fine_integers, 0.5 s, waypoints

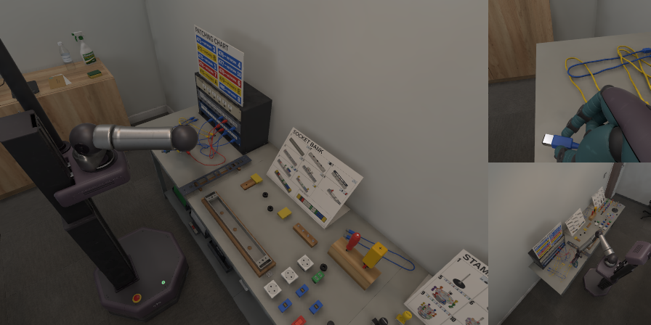R 383 218 848, -55 25 -79, 42 91 0, 4, tips 16 32 124, 16 57 126, 6 45 64, -10 42 57, -22 42 51. Base. Camera 106 -923 1842, 41 58 -70, 83 -56 2
38332,21826,84847,-5357,-24403,-1760,385,1576,3205,12401,1596,5683,12557,613,4495,6393,-1032,4184,5666,-2187,4160,5134,0,0,0

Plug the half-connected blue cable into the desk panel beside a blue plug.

40646,22140,87690,-10299,-23070,-3479,0,1637,3883,12211,1644,5055,12324,610,4451,6467,-1029,4281,5768,-2084,4153,5237,2,15,-1
